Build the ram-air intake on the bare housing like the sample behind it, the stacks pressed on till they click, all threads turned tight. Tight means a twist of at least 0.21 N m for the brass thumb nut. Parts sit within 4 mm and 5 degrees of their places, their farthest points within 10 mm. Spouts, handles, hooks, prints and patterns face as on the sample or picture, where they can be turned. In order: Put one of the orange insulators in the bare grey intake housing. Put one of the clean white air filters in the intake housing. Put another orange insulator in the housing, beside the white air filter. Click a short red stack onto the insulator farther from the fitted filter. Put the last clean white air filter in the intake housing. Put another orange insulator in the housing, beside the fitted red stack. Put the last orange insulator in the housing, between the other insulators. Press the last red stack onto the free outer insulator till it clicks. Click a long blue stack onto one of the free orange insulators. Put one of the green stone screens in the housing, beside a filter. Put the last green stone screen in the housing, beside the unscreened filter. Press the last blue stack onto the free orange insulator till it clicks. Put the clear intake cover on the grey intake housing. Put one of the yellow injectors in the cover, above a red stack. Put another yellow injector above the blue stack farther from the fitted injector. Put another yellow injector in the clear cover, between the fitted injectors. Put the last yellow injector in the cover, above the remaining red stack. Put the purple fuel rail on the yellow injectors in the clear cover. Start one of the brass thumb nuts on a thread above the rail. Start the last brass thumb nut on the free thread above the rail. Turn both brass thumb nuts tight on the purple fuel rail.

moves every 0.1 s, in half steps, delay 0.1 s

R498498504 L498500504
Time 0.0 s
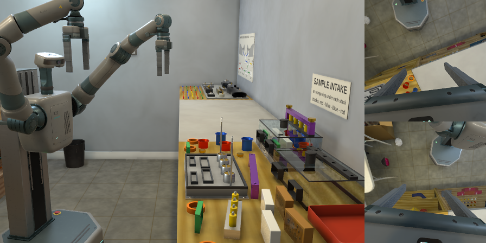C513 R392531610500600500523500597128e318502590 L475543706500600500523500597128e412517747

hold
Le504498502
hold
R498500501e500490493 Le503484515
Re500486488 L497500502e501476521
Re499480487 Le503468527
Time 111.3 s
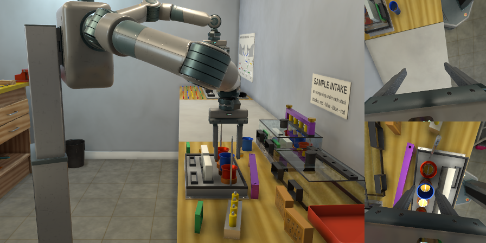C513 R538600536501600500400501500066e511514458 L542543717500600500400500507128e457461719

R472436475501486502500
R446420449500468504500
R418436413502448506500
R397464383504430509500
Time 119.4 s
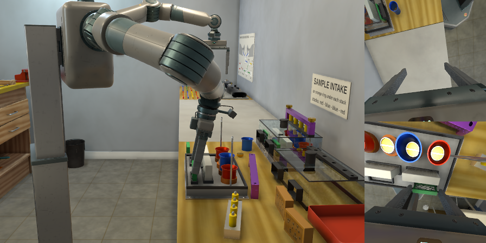C513 R509605524480598500500500400090e499511447 L542543717500600500400500507128e457461719

hold
R497480502500500500510
R497460507
R496430531501500497500
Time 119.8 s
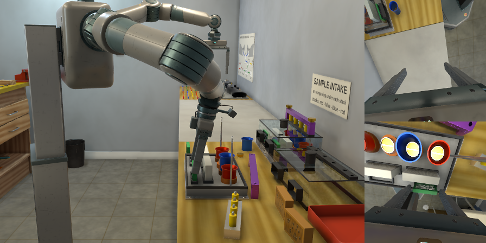C513 R509603524480598500500500400100e499510447 L542543717500600500400500507128e457461719

R495414563
R493428607
R490456644500498496500
R488486667
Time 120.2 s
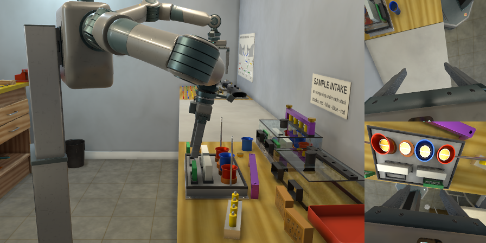C513 R508592535481598500499500400100e503511450 L541543717500600500400500507128e457461719

R488506677500498496500e612588666
R489516678501500494500
R487522680501500494500
R487524680501500494500
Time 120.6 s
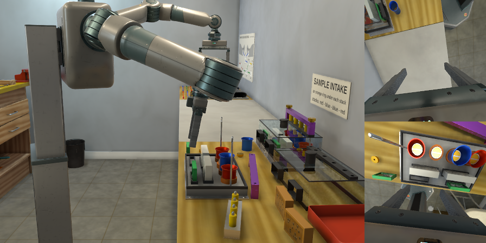C513 R507593562484599500500500400100e521524474 L542543717500600500400500507128e457461719

R487528680501498494500
R488530674501498494500
R489532664501498494500
R490532632501500494500
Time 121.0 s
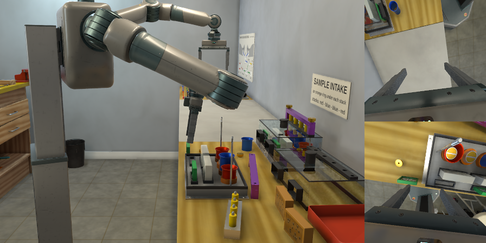C513 R506598590486599499501500400100e531535504 L542543717500600500400500507128e457461719

R491528594
R495520551
hold
hold
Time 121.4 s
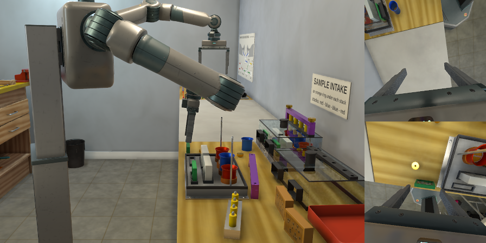C513 R505602606488599499501499400100e532540523 L542543718500600500400500507128e456461719

hold
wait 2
R497498499
R497500499
R499516498
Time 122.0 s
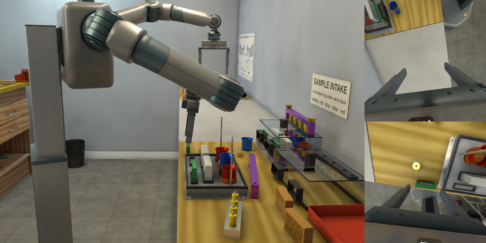C513 R505603606488599500501500400100e532541523 L542543718500600500400500507128e456461719

R501534497
R501548497
R501550497
R499536498
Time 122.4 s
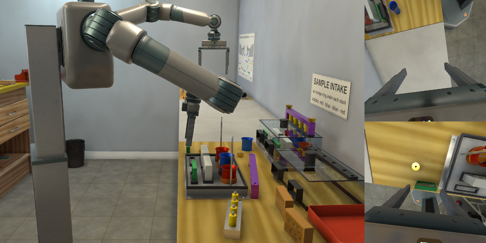C513 R505607606488599500501500400100e531543523 L542543717500600500400500507128e456461719

R499520498
hold
hold
hold
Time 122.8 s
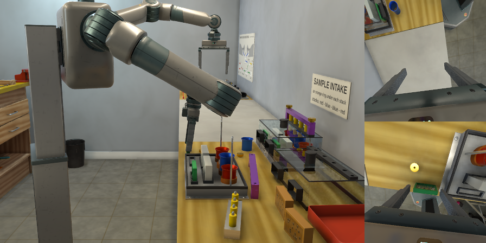C513 R505612606488599500501500400100e530545523 L542543717500600500400500507128e456461719

hold
hold
hold
R498498497
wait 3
R499500498500500500472
hold
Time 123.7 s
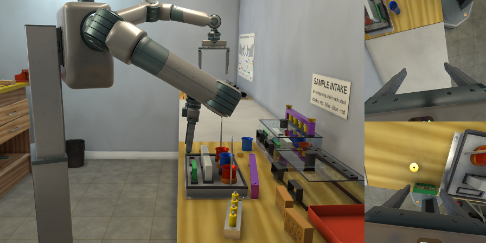C513 R505612606488599500501500400100e530545522 L542543717500600500400500507128e457461719

hold
R499498498
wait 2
R498478497500500500504
R498454489
R502420466
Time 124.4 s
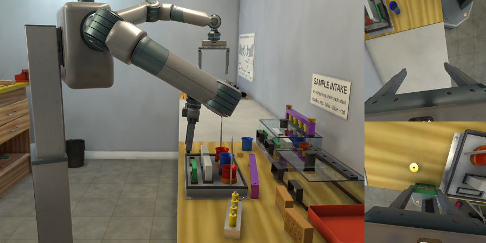C513 R505611605488599500501500400079e530545522 L542543717500600500400500507128e457461719

R504398433
R507408389
R510434353
R511470332498502501500
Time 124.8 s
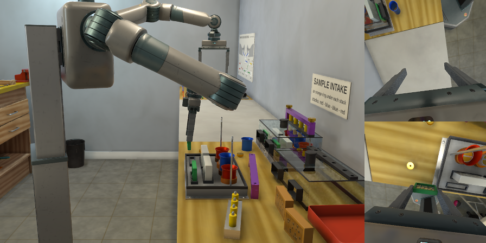C513 R506598597488599500501501400079e532537514 L542543718500600500400500507128e456461719

R512498333
R507520367
R504532410
R501526454
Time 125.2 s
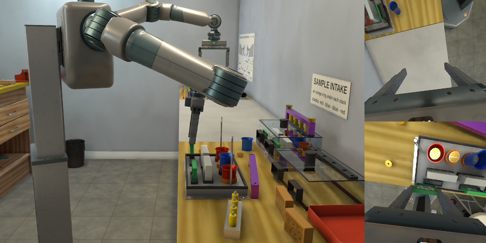C513 R508596572488599500500500400079e526531487 L542543717500600500400500507128e456461719

hold
hold
hold
hold
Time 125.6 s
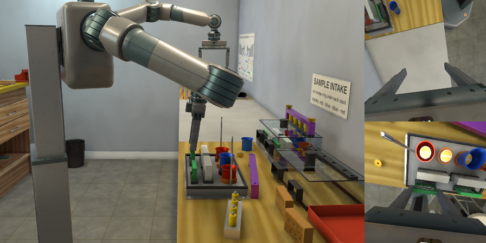C513 R509599566488599500500500400079e523530482 L542543717500600500400500507128e457461719

hold
R497508499
R497516499
R497522499
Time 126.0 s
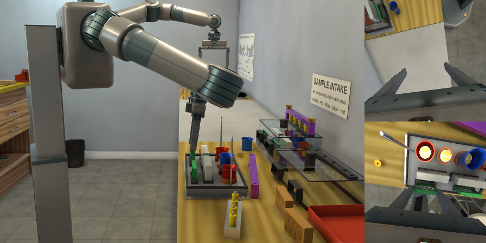C513 R509599566488599500500500400079e523530481 L542543717500600500400500507128e457461719

R497524499
R497524499
R497520499
R499514498
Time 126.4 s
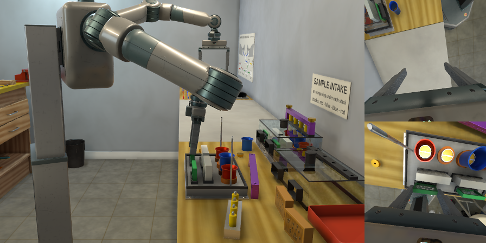C513 R508603566488599500500500400079e523532481 L542543717500600500400500507128e457461719

hold
R497502499500500500500
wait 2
R497498499
hold
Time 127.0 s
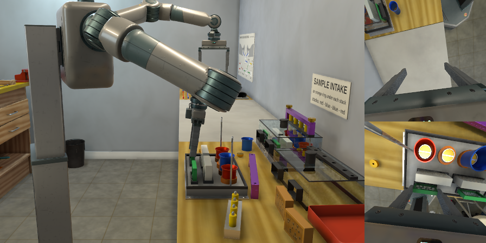C513 R509605566488599500500500400079e522533481 L542543717500600500400500507128e457461719

hold
hold
R497498499500500500511
hold
hold
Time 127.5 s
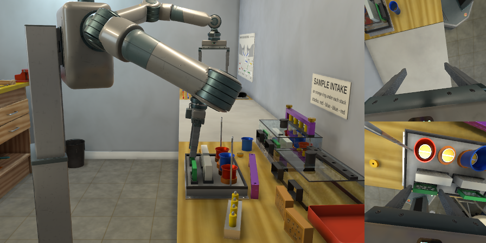C513 R509605566488599500500500400090e522533481 L542543717500600500400500507128e457461719

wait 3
R498498501
hold
hold
R498482501
R501462502
R523434509500504500500
R553416520499510498500
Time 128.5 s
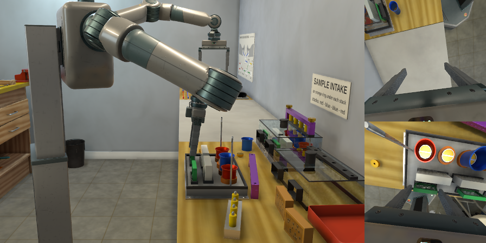C513 R509603566488599500500500400090e523532481 L542543717500600500400500507128e457461719

R593426540498516497500
R623450559498522494500
R641480576498526494500
R646498587497528492500
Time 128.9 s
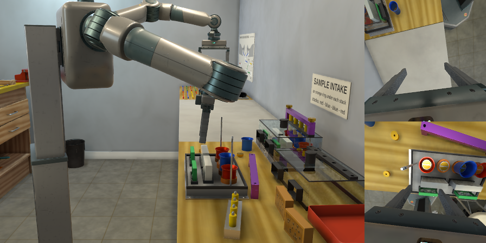C513 R521592571489599500493499400090e527526486 L542543717500600500400500507128e457461719

R641512597497528492500
R636518608499528491500
R626522619499528491500
R618522628498528489500
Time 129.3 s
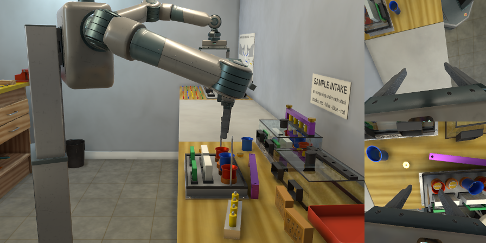C513 R544593586492600500477498403090e534527502 L542543717500600500400500507128e457461719

R608524638498528489500
R596528643498528489500
R584530646501528490500
R571530640501526490500
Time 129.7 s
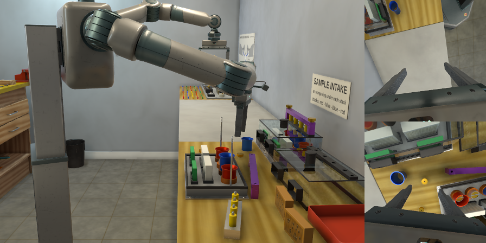C513 R562597607495600500463498407090e537528526 L542543717500600500400500507128e456461719

R553528616501520490500
R532524584500514493500
R517518549
hold
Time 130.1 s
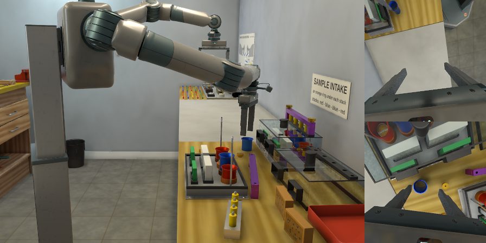C513 R572601627498600500452499413090e536529549 L542543718500600500400500507128e456461719

hold
hold
hold
hold
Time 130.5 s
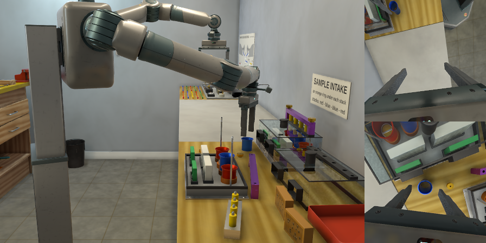C513 R573603630500600500450500413090e535529553 L542543717500600500400500507128e456461719

R499514498501502497488e499500510
R500530500
R501544497
R499546498500500500500
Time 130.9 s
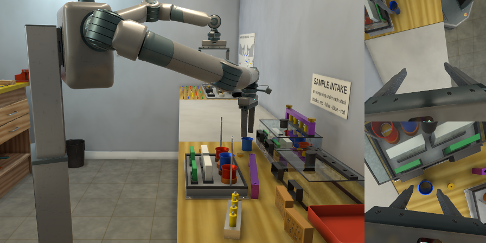C513 R574605630501600500450500414078e535529553 L541543718500600500400500507128e456461719

R499534498
hold
hold
R498500497
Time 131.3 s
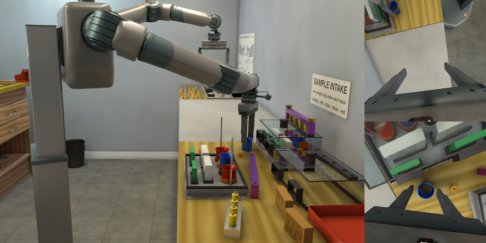C513 R574611630500600500450500414078e534532555 L542543718500600500400500507128e456461719

hold
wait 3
R497498495
hold
hold
